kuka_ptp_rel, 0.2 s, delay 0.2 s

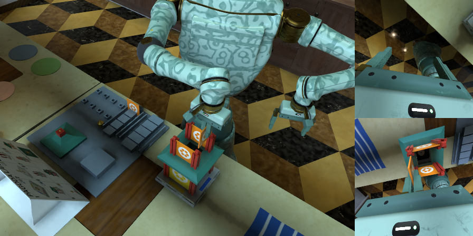R joints 94 2 -73 63 127 -130 -50, 538 4 326, -1 1 -100, -41 -91 -1, 3. L joints 79 72 -82 131 -132 106 -154, 348 296 218, -1 -1 -100, 0 -100 1, 110. Torso joints 358. Base. Camera 1108 12 1009, -66 -12 -74, -23 97 5

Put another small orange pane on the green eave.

R: PTP_REL {A1 -0.61, A2 0.17, A3 -0.03, A4 0.32, A5 -0.75, A6 0.47, A7 -0.28}
R: GRIP(0.0)
